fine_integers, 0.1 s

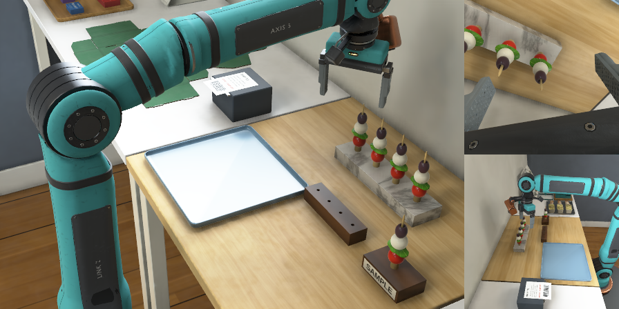R 627 48 198, 8 6 -99, -63 78 0, 110. Camera -93 -864 834, 37 74 -57, 90 -44 0
62683,4812,19759,-10093,28729,537,11000

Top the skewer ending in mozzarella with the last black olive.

59279,3091,20844,-4617,29626,342,11000
